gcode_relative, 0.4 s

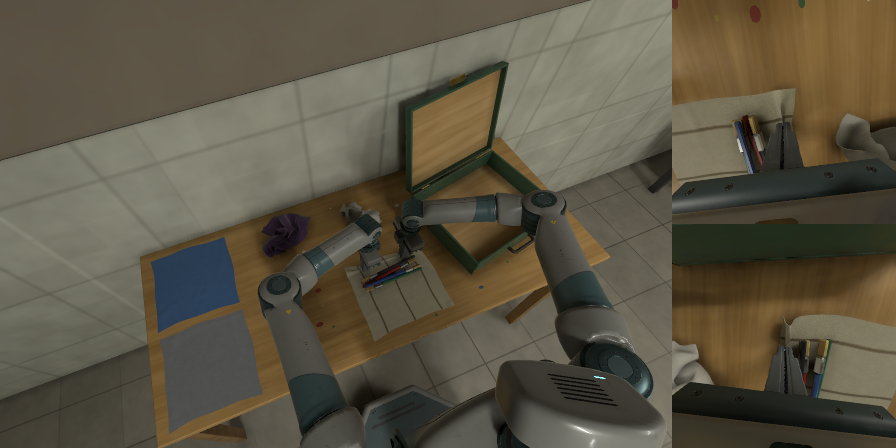R 633 -173 13, 0 1 -100, -100 0 0, 2. L 636 -24 13, 0 0 -100, 100 0 0, 2. Base. Camera 139 231 1168, 52 -16 -84, -36 -93 -4

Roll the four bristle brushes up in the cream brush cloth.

T1 G91 G1 X-2.4 Y-0.5 Z9.7 A-0.2 B-1.8 C0.0 S0.0
T2 G91 G1 X-3.6 Y0.4 Z9.7 A-0.3 B-1.7 C0.0 S2.9
